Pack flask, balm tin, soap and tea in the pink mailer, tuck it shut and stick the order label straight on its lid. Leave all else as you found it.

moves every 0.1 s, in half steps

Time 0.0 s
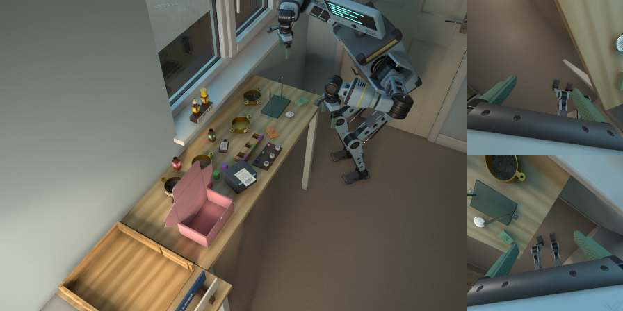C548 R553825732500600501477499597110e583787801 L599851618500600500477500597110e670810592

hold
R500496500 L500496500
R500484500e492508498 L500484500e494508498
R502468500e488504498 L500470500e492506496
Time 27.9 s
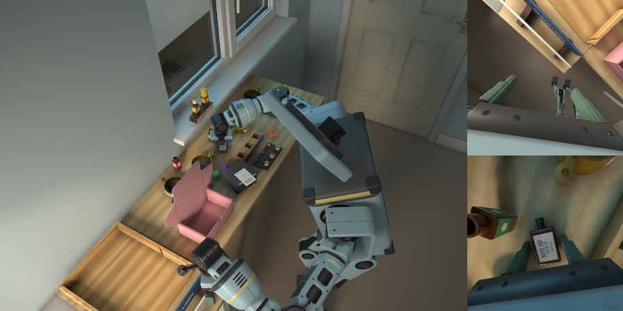C548 R465879605500598518600500500058e538810613 L464816390500600500506500600110e521791349

R500500500500500500492
hold
R500500498500500500492
hold
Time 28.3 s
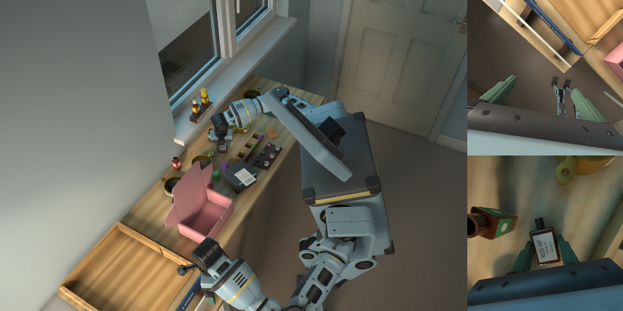C548 R465879605500598518600500500046e538810613 L464816390500600500506500600110e521791349

R500500500500500500492
hold
hold
R500496500
R500476496
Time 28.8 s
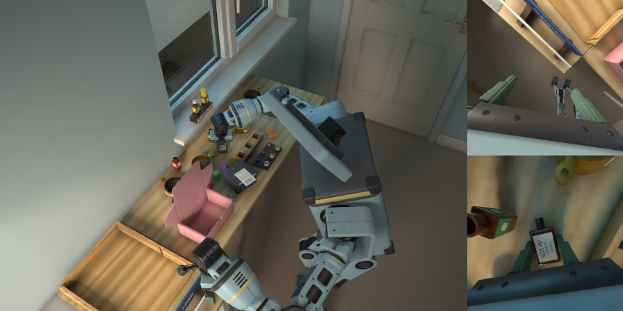C548 R465878605500598518600500500045e538810613 L464816390500600500506500600110e521791349

R500452492
R500424488
R502408482500498500500e500464508
R508412462498492500500
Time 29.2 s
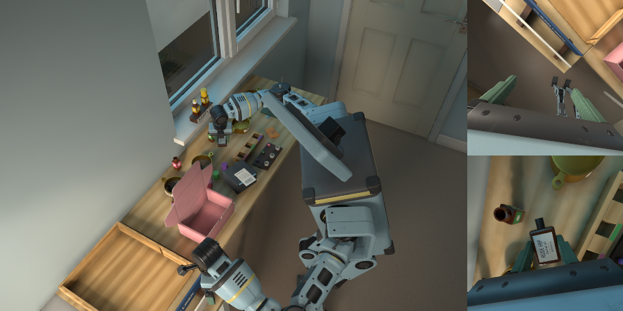C548 R465862601499598518600501501045e539804615 L464816390500600500506500600110e521791349

R514428440498486500500
R519450418498480500500
R525468406498476500500
R527478400496474502500
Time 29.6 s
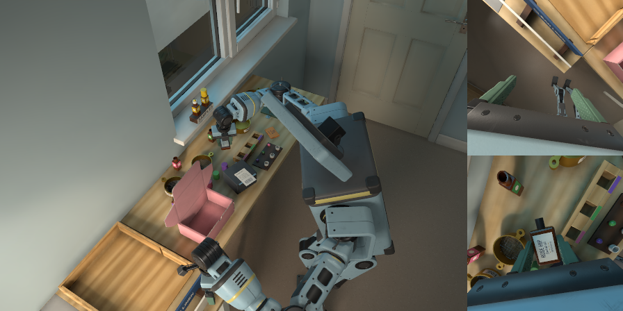C548 R470852583496599516599501517045e538802615 L464816390500600500506500600110e521791349

R527480398496474502500
R527482398498474500500e470496482
R523484396498476500500
R517486394498474500500
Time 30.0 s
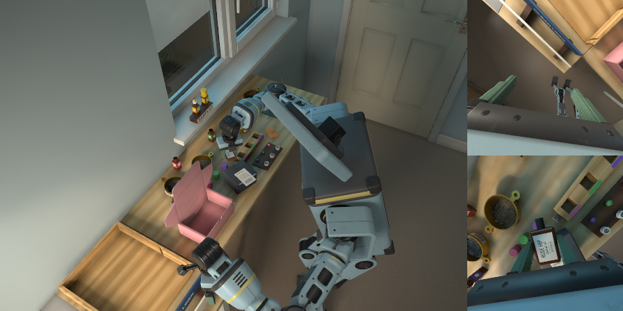C548 R475848561492599513594503535045e532802611 L464816390500600500506500600110e521791349

R511490394498474500500
R501492394498474502500
R495494394500474502500e436504442
R487496394500474500500e434500432
